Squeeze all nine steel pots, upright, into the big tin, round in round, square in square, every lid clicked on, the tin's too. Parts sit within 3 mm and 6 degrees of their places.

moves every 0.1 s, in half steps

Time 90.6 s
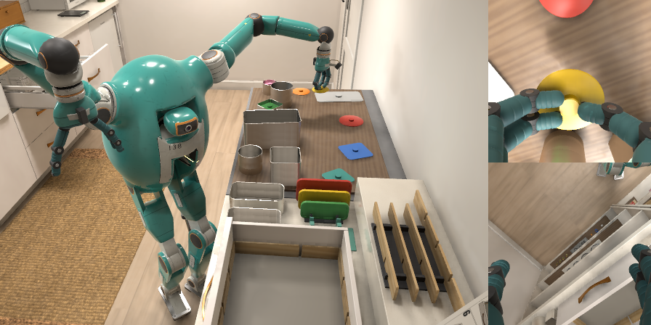C533 R411623445500600500570500572126t500425646i512574647m488574647e358575496 L575682675500600500446500416013t500516630i512487631m488486631e502616690

B519477571
B518477570
B517479565
B515481556
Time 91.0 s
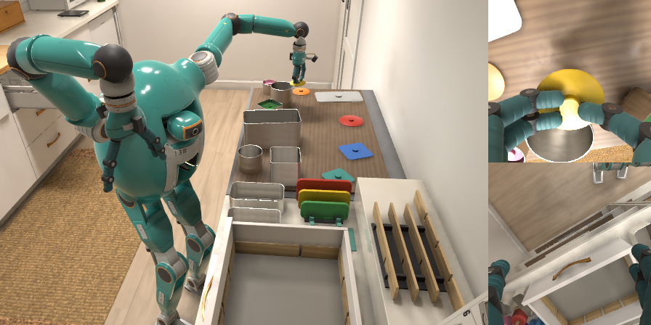C533 R440623434500600500553500585126t500425646i512574647m488574647e378575473 L552682694500600500465500406013t500516630i512487631m488486631e478616693

B512485545
B508489533
B504494519
hold
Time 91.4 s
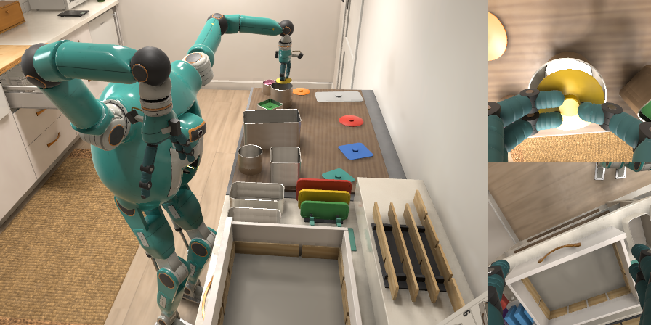C533 R456623430500600500544500590126t500425646i512574647m488574647e390575463 L539682701500600500475500403013t500516630i512487631m488486631e465616692

hold
hold
hold
hold
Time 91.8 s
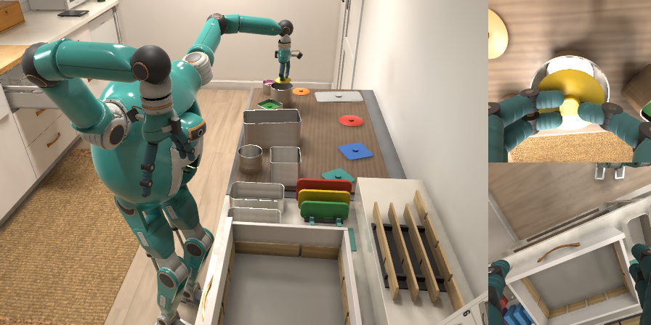C533 R456623431500600500544500590126t500425646i512574647m488574647e389575464 L539682702500600500475500403013t500516630i512487631m488486631e465616693

hold
hold
L491502518500498500500
L482502537500496500500
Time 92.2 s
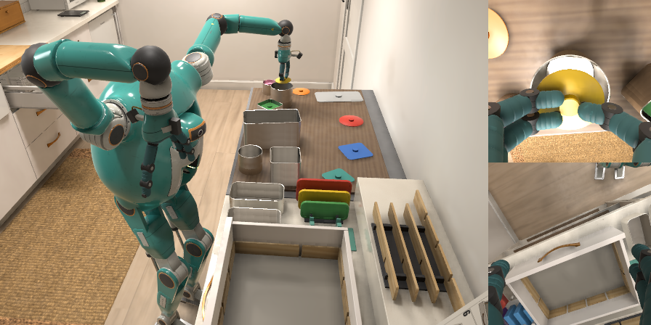C533 R456623431500600500544500590126t500425646i512574647m488574647e389575464 L538682703500600500476500403013t500516630i512487631m488486631e465616693

L473502558500494500500
L466504572500492500500
L459504582500492500500
L457506588502492500500e486510505
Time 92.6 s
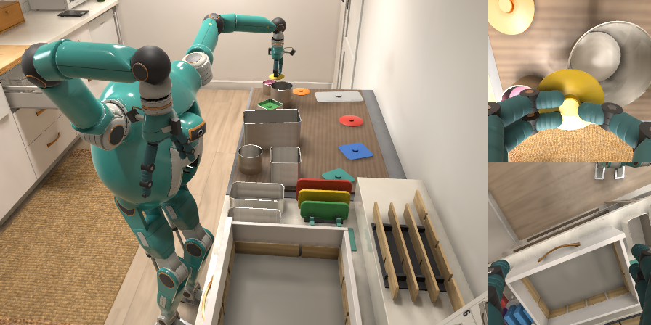C533 R456623431500600500544500590126t500425646i512574647m488574647e389575464 L531683718500600499481499402013t500516630i512487631m488486631e461616693

L459510586502492500500e494514504
L461514580500492500500
L468512564500494500500
L479508547502496500500
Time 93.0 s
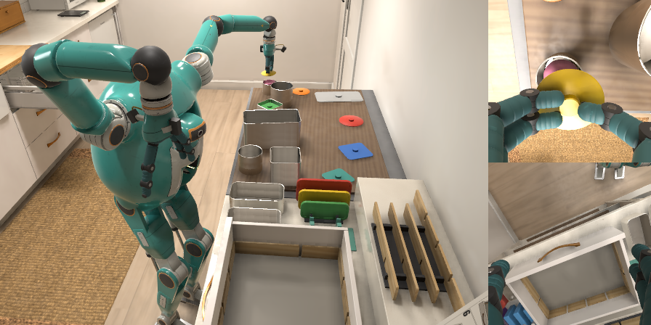C533 R456623431501600500544500590126t500425646i512574647m488574647e389576463 L523685735500600499487499401013t500516630i512487631m488486631e461619694

L489506523
L498502506
L500500500
hold
L502502500t500492495m500507496
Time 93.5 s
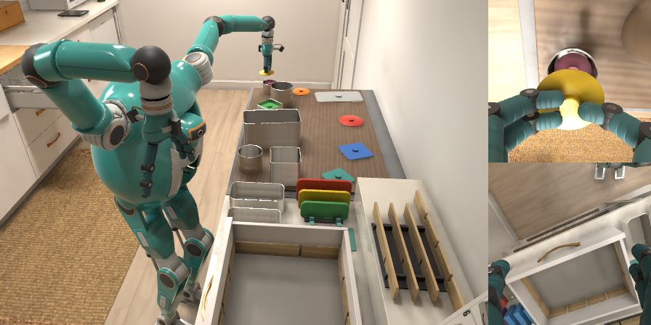C533 R456623431500600500544500590126t500425646i512574647m488574647e389576463 L521686738500600500488500401013t500516630i512487631m488486631e462619694

L508516496t500491495i500507496m500508496
L516530495
L518534495
L514532497
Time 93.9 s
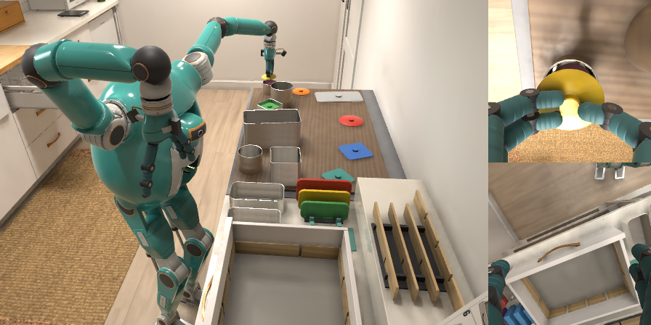C533 R456623431500600500544500590126t500425646i512574647m488574647e389576464 L525692737500600500488500401013t500516630i512487631m488486631e465620693

L508526498
L504520500
L502516498
L500516498
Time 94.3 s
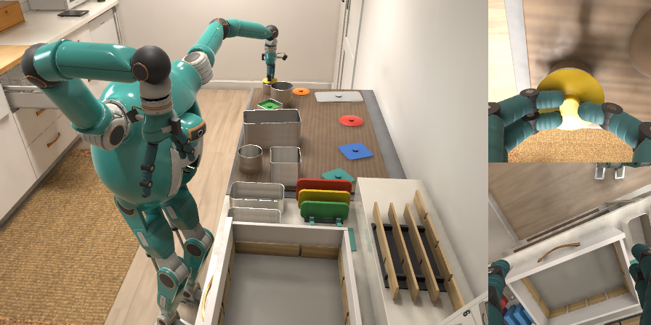C533 R456623431500600500544500590126t500425646i512574647m488574647e389576464 L526697737500600500488500401013t500516630i512487631m488486631e467621693

L500516500
L500516500
L500516500e500510502
L500522500t500490494i500508495m500509495
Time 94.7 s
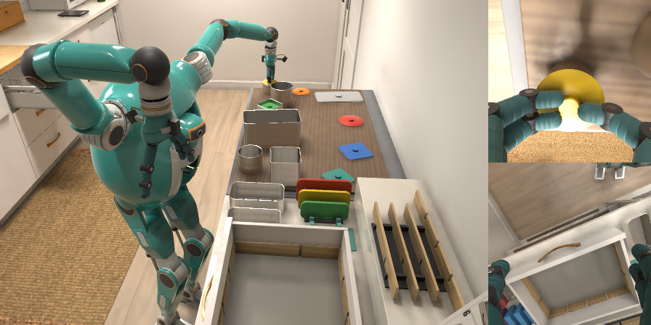C533 R455623430501600500544500590126t500425646i512574647m488574647e389576464 L526699737500600501488501401013t500516629i512486630m488485630e468622693

L500528502t500489494i500510495m500511495
L500532502t500487493i500511495
hold
Lt500487495
hold
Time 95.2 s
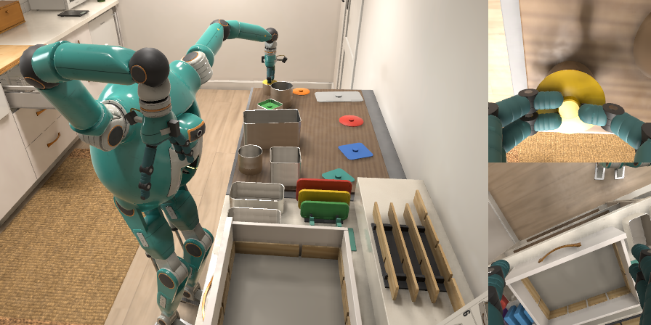C533 R455624430501600500544500590126t500425646i512574647m488574647e389576463 L525699737500600501488501401014t500517627i512486629m488485629e468623693

hold
L500516502
L500502500
L500488500
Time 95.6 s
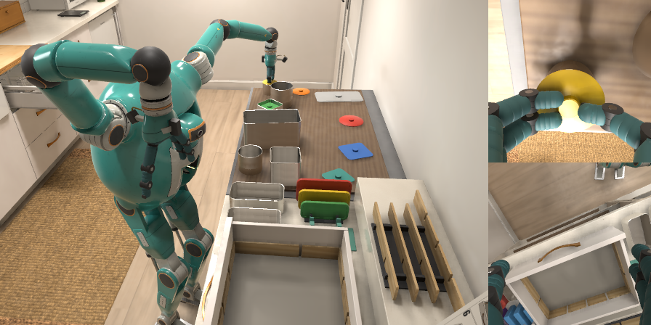C533 R456623431500600500544500590126t500425646i512574647m488574647e389576463 L526699737500600500488500401013t500516628i512486630m488486630e468622693

L500470496
L499446486t500490494i500509495m500509495
L500430474t500492495i500507496m500508496
L500420462e466482502
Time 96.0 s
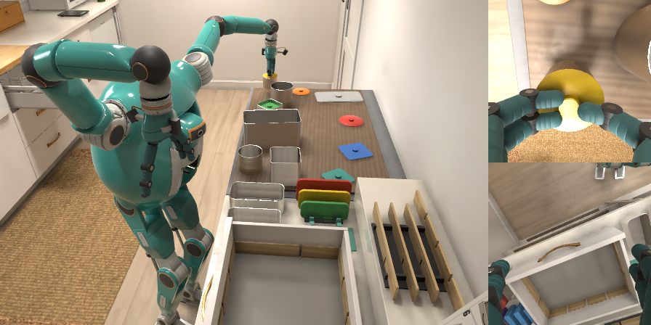C533 R456623431500600500544500590126t500425646i512574647m488574647e389576464 L525687733500600500488500401013t500516629i512486631m488486631e464619693

L501416452t500491494i500508495m500509495e464484502
L501424450498498500500t500489494i500509495m500510495
L501436450t500489493i500510494m500510494
L503454446
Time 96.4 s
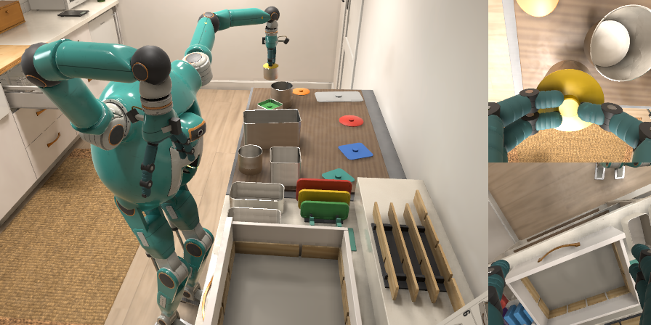C533 R456623431500600500544500590126t500425646i512574647m488574647e389575464 L525671722500600500488500401013t500516629i512486631m488486631e457615693

L504472440
L504486426
L503492410e482500501
L502494400e484504501
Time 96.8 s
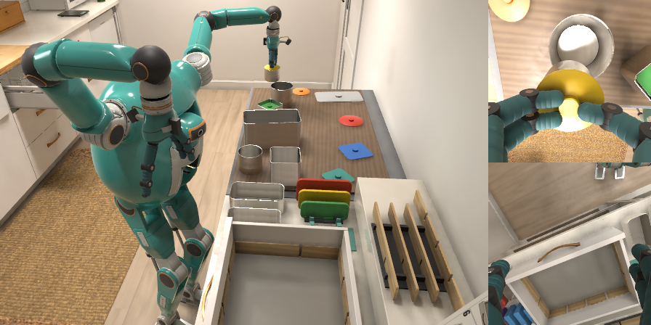C533 R456623431500600500544500590126t500425646i512574647m488574647e389575464 L526668704500600500488500401013t500516629i512486631m488486631e453614693

L498494398e488500499
L494496399e492498500
L492494401e496498500
L486494405498500500500e498498500
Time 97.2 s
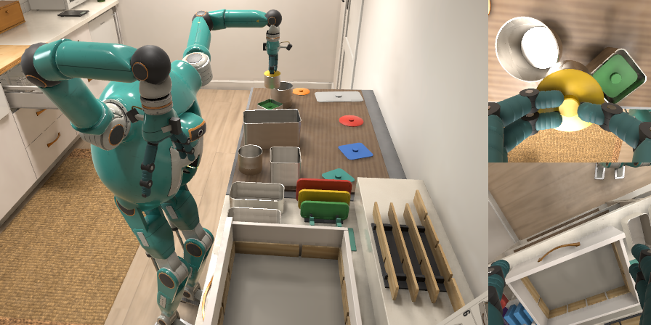C533 R456623431500600500544500590126t500425646i512574647m488574647e389575464 L525667682500600501488501401013t500516629i512486631m488486631e451613693

L481496409e498500500
L479494415
L477494418
L476494424
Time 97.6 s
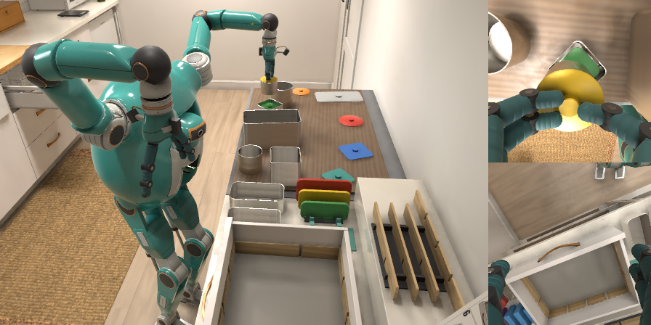C533 R456623431500600500544500590126t500425646i512574647m488574647e389575464 L520666664500600501488501401013t500516629i512486631m488486631e451613693

L476494428
L480494431e516504501
L486494435e524504501
L492494437e532498498
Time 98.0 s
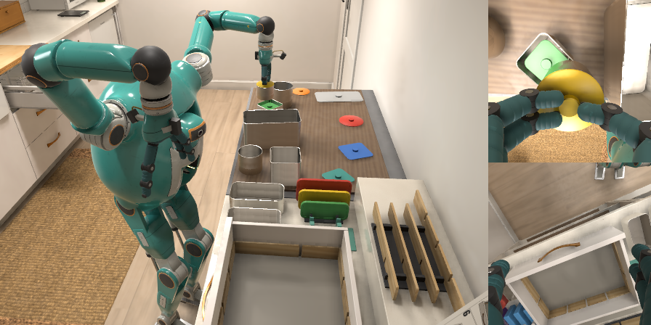C533 R456623431500600500544500590126t500425646i512574647m488574647e389576464 L516665649500600501488501401013t500516629i512486631m488486631e454613693

L498494438498500500500e540496496
L502496434
L508496428
L511500420
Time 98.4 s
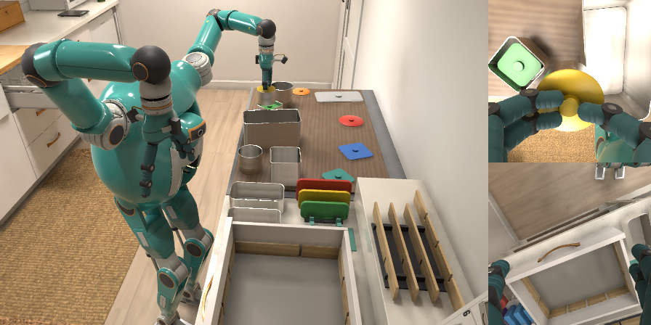C533 R456623431500600500544500590126t500425646i512574647m488574647e389575464 L516664634500600500488500401013t500516629i512486631m488486631e466611691

L509500414
L505498408
L502498404
L494500401
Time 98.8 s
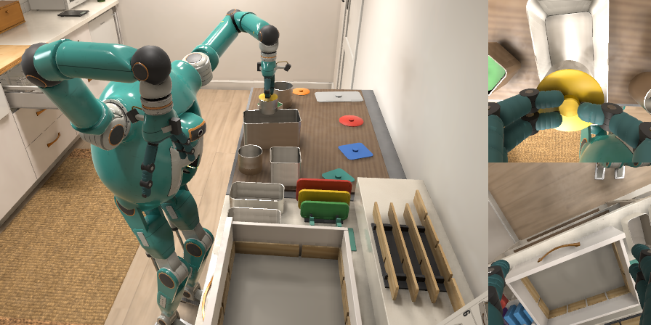C533 R456623431500600500544500590126t500425646i512574647m488574647e389575464 L517664613500600501488501401013t500516629i512486631m488486631e486610683

L488500399
L480498399
L472500402e583494425
L465508408e571490424
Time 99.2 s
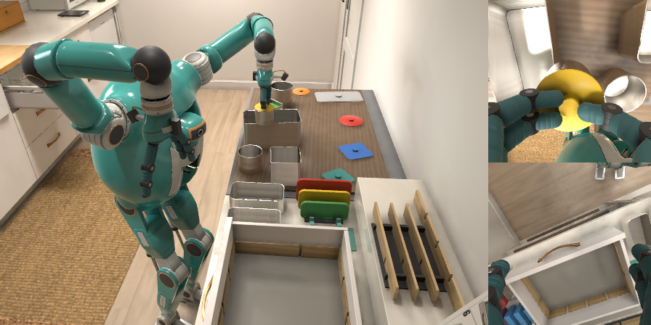C533 R456623431500600500544500590126t500425646i512574647m488574647e389575464 L512664591500600501488501401013t500516629i512486631m488486631e507611668

L461516414
L457528419
L458526423
L462528434498500502500
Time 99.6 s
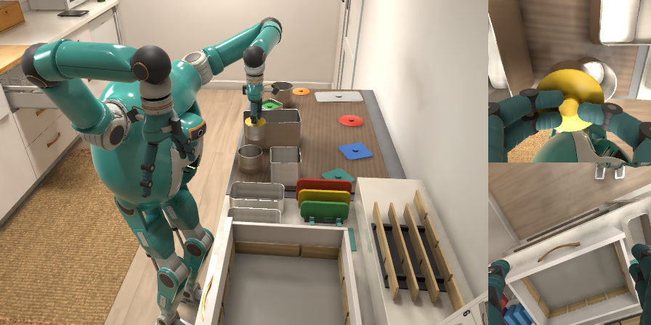C533 R456623431500600500544500590126t500425646i512574647m488574647e389575464 L503670574500600501488501401013t500516629i512486631m488486631e520611648

L467524444
L475518456
L482514469
L491508483
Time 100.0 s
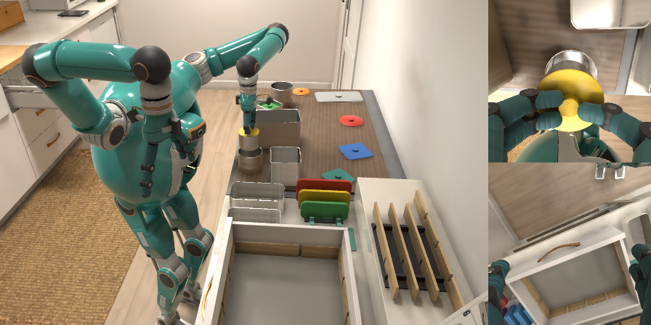C533 R456623431500600500544500590126t500425646i512574647m488574647e389575464 L498674565500600500488500401013t500516629i512486631m488486631e526613635

L498502494
hold
hold
L506502502
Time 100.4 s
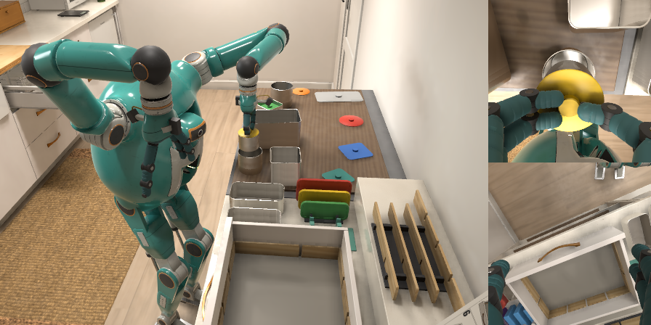C533 R456623431500600500544500590126t500425646i512574647m488574647e389575464 L498674565500600500488500401013t500516629i512486631m488486631e526613634

L510506503498500502500e495500510
L506514500e498500506
L502524500e502510498
L500544500
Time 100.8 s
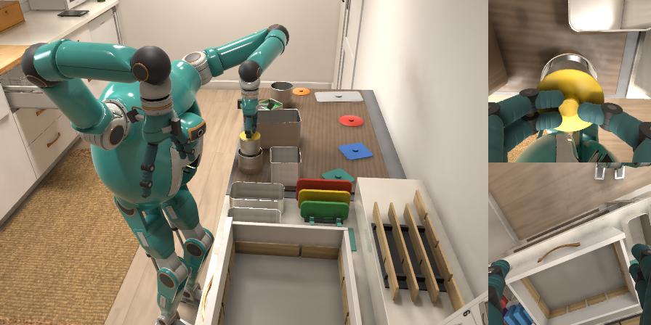C533 R456623431500600500544500590126t500425646i512574647m488574647e389575464 L500679565499600499488499401013t500516629i512486631m488486631e526614636

L500560500
L498568502
L498564502
L498546500
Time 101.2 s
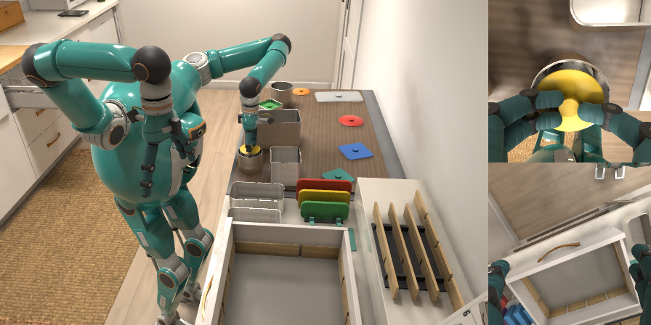C533 R456623431500600500544500590126t500425646i512574647m488574647e389575464 L499693565499600499488499401013t500516629i512486631m488486631e528622634

L500524500
L500510500
L500506500
hold
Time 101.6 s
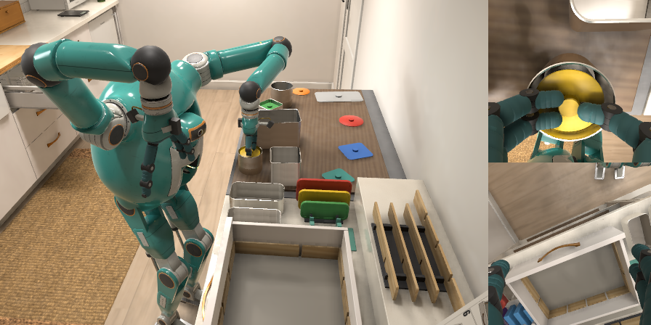C533 R456623431500600500544500590126t500425646i512574647m488574647e389575464 L499696565499600499488499401013t500516629i512486631m488486631e529625633

Lt500488492i500509495m500510495
hold
hold
hold
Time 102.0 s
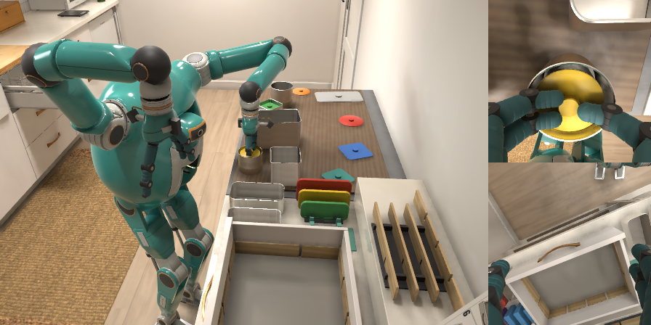C533 R456623431500600500544500590126t500425646i512574647m488574647e389575464 L499696565499600499488499401013t500516629i512486631m488486631e529625633

L498500498t500491494i500507496m500508496
Lt500497498i500503499m500503499
Lt500501500i500499500m500499500
Lt500502500i500498500m500498500
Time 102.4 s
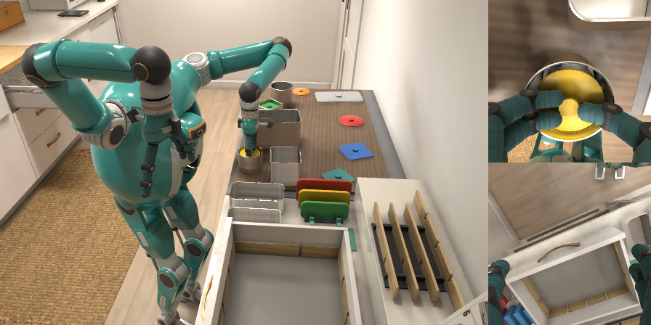C533 R456623431500600500544500590126t500425646i512574647m488574647e389575464 L499696565499600499489499401014t500516629i512486631m488485631e529625633

hold
Li500498500
Lt500503501i500496500m500497500
L500496500
L502488500t500503501i500496500m500496500
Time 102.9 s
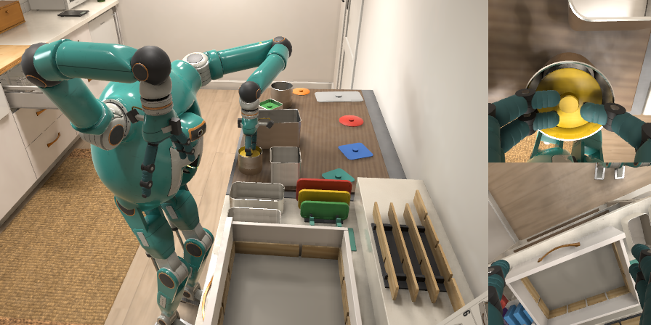C533 R456623431500600500544500590126t500425646i512574647m488574647e389575464 L499696565499600499489499401020t500519630i512482631m488482631e529625633

L504474498t500503500i500497500
L512462497500498500500e494472504
L528462494500494500500
L549468491500490500500
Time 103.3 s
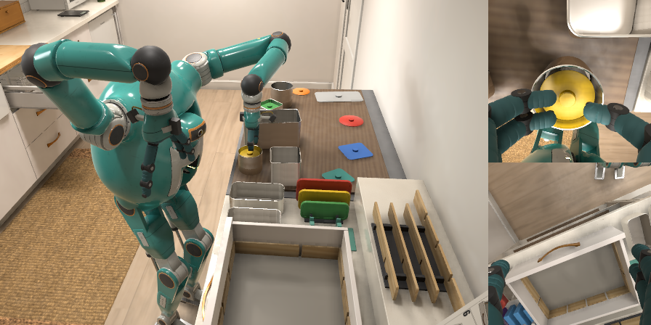C533 R456623431500600500544500590126t500425646i512574647m488574647e389576464 L502689564499600499490499400025t500522629i512480631m488480631e528620634

L573476484500484500500
L593484479502480498500
L604492476502478498500
L606498476500478498500e505504482
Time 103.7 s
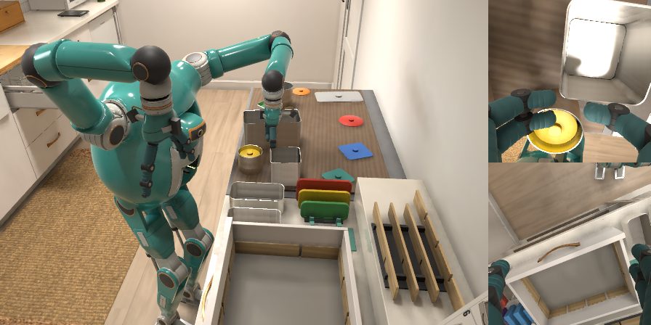C533 R456623431500600500544500590126t500425646i512574647m488574647e389575464 L521685560499600500505500400026t500522629i512479631m488480631e528620634

L606502476500478498500e505504476
L604502476500476498500e508508468
L604504476500476498500e508512464
L603512478500478498500e511516457
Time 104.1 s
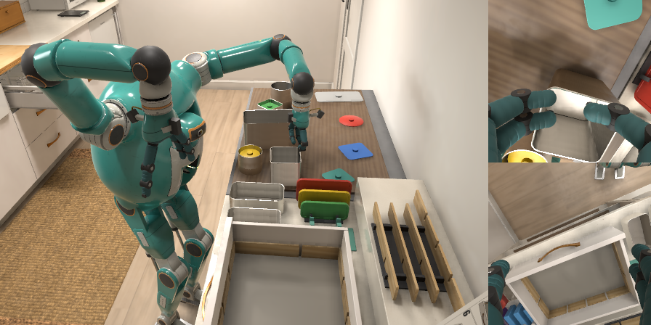C533 R456623431500600500544500590126t500425646i512574647m488574647e389575464 L544685554499600500522500402026t500522629i512479631m488480631e529622628

L603522478500478498500
L599538478500478498500
L593544479500480498500
L587544481500482498500
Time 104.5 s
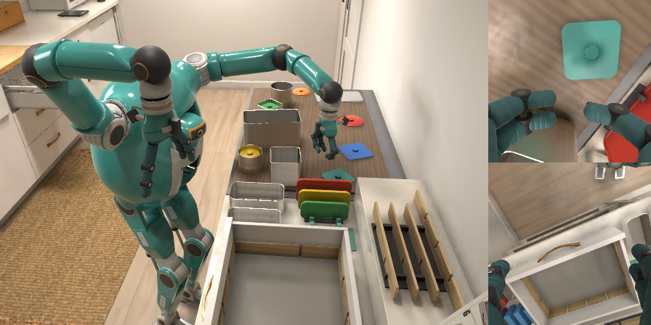C533 R456623431500600500544500590126t500425646i512574647m488574647e389576464 L566692550499600500538500407026t500522629i512479631m488480631e531628616

L571538482500484498500
L553528487500488496500
L528514494
L508504498500498498500
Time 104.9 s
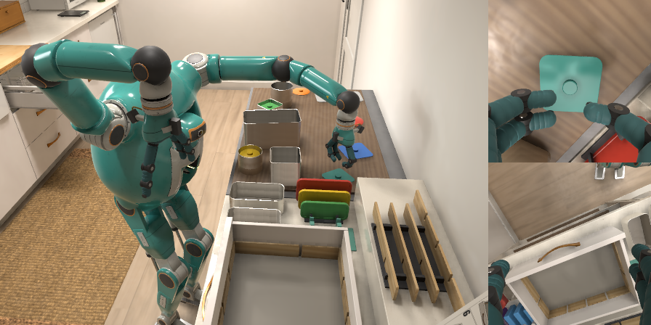C533 R456623431500600500544500590126t500425646i512574647m488574647e389576464 L578698547499600500546500411026t500522629i512479631m488480631e531634605

hold
hold
L498520500
L498540500
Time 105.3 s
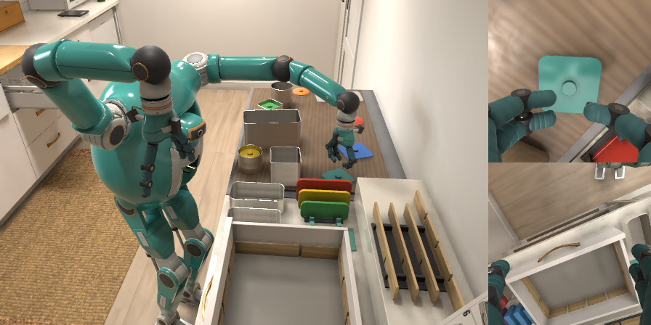C533 R456623431500600500544500590126t500425646i512574647m488574647e389576464 L578700547500600500546500411026t500522629i512479631m488480631e531634605

L496554500
L496554500
L496544500
L500528500
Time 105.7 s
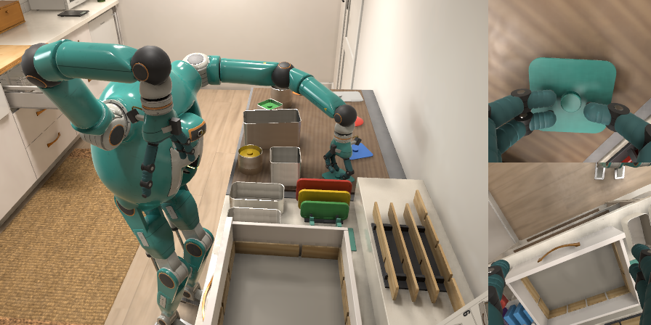C533 R456623431500600500544500590126t500425646i512574647m488574647e389576464 L577711547500600500546500411026t500522629i512479631m488480631e531640605

L500514500
hold
hold
Lt500494500i500505500m500505500
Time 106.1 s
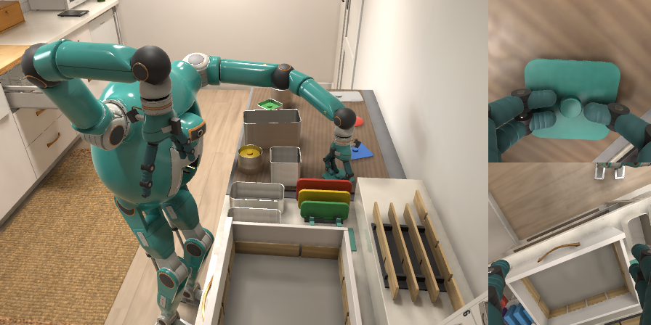C533 R456623431500600500544500590126t500425646i512574647m488574647e389576464 L577713547500600500546500411026t500522629i512479631m488480631e531641604

Lt500493500
Li500505500m500505500
Li500506500m500506500
Lt500502500i500501500m500506500
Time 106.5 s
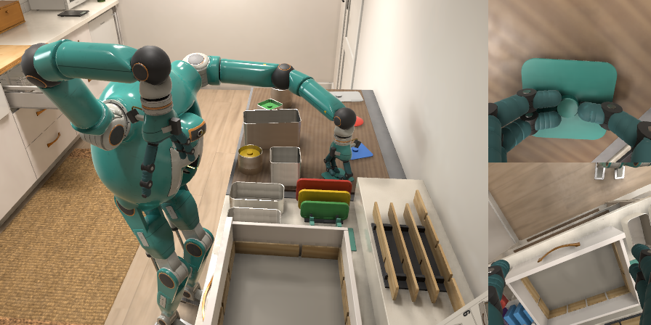C533 R456623431500600500544500590126t500425646i512574647m488574647e389576464 L577712547500600500546500411015t500516630i512484632m488485631e531641605

Li500501499m500501499
Lt500495496i500505497m500504497
Lt500489493i500508495m500506495
Lt500493496i500505497m500503497
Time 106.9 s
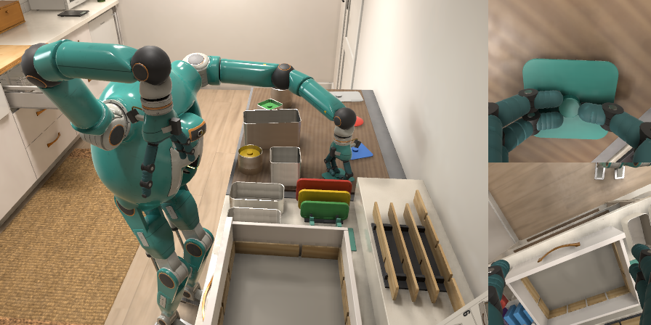C533 R456623431500600500544500590126t500425646i512574647m488574647e389576464 L577712547500600500546500411014t500517629i512485630m488487630e531641605

Lt500493497i500506497m500504498
Lt500492496i500508496m500506497
Lt500491495
Lt500489495i500510495m500509496
L500496500t500489494i500511495
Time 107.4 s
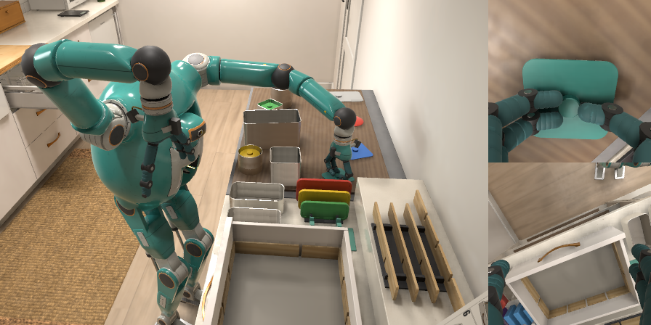C533 R456623431500600500544500590126t500425646i512574647m488574647e389576464 L577712547500600500546500411014t500516629i512485630m488486630e531641604

L500478504
L495460510t500489494m500510495
L486450527500498500500t500488494i500512494
L477448547i500512493m500510494
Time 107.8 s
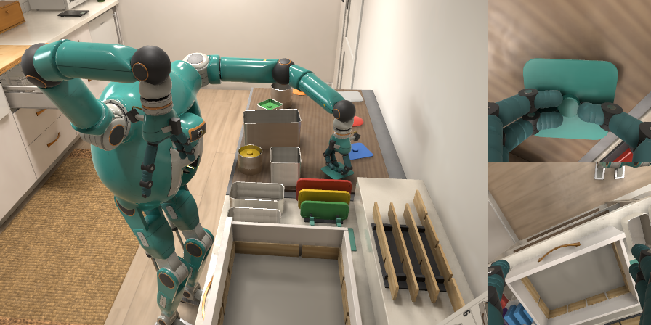C533 R456623431500600500544500590126t500425646i512574647m488574647e389576464 L575705550500600500546500411013t500516629i512485631m488486631e532636610

L468446566500496500500t500488493
L459446580500496502500i500513493m500511494
L457446586500496502500t500487492i500513492
L457446586500494502500t500486492i500514492m500512493
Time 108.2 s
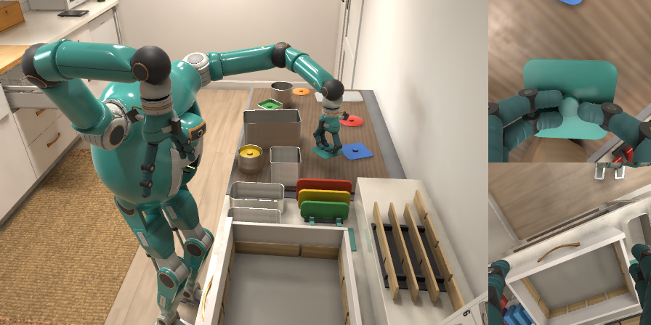C533 R456623431500600500544500590126t500425646i512574647m488574647e389576463 L567693566501600500549500413013t500516629i512485631m488486631e530628631

L457446586500494502500e469458592
L457446584500496502500
L457450586500496502500
L457456588500494502500
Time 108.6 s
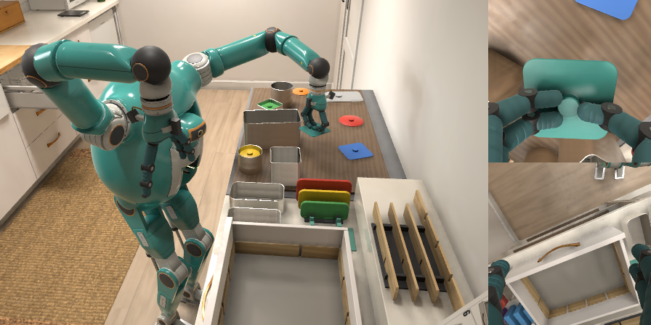C533 R456623431500600500544500590126t500425646i512574647m488574647e389576463 L558682585500600500552499415013t500516629i512485631m488486631e522619651

L457470590
L454486593500496502500
L452496597502494502500
L452500597502494500500
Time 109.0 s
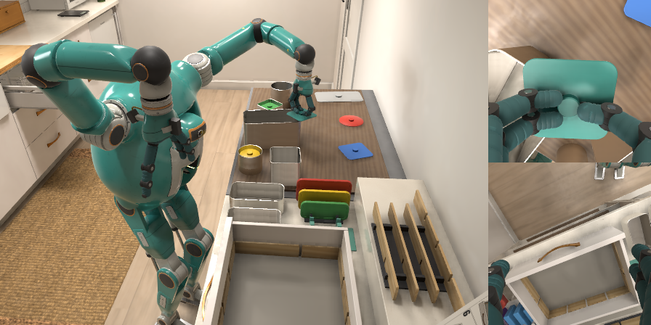C533 R456623431500600500544500590126t500425646i512574647m488574647e389576463 L548678606500600500556500417013t500516629i512485631m488486631e508616669

L452500597500494500500
L450498597500494502500
L450498597500494502500
L452500597
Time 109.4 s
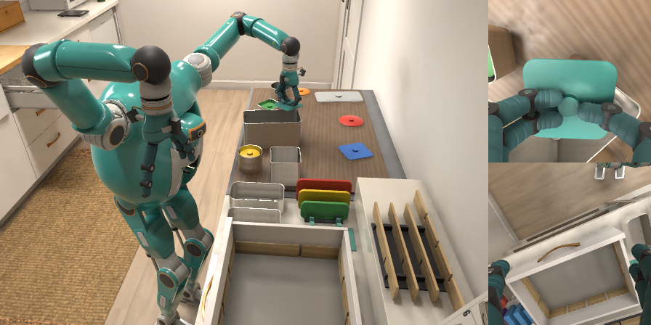C533 R456623431500600500544500590126t500425646i512574647m488574647e389576463 L537678628500600499559499420013t500516629i512485631m488486631e487612683

L452500597502496500500e399490540
L452502597502494500500
L452508595500494500500
L455514589500494502500i500515491
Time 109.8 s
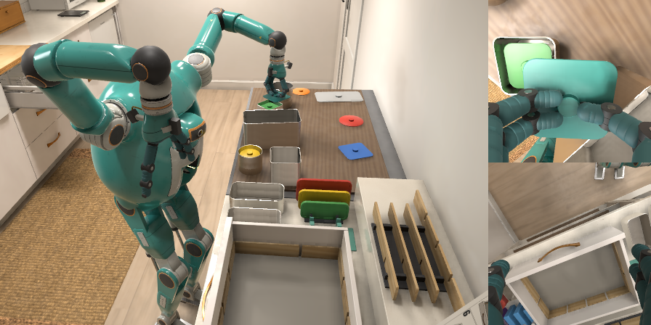C533 R456623431500600500544500590126t500425646i512574647m488574647e389576463 L526679649500600499562499422013t500516629i512485631m488486631e465610691

L464514574
L473512554502498500500e452502505
L486506529502498500500
hold
